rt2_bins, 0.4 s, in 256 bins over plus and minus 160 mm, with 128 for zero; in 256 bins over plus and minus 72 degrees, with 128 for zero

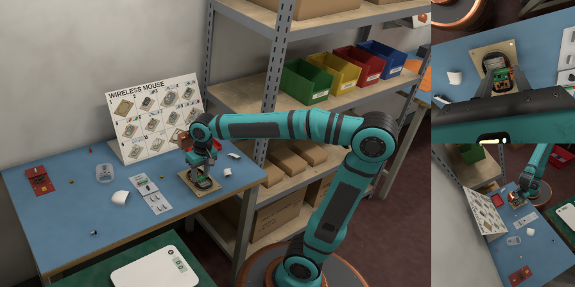R 513 46 859, 1 0 -100, 43 90 0, 42. Camera -23 1037 1829, 36 -73 -58, -87 -49 8

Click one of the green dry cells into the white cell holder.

0 121 125 120 128 128 128 180
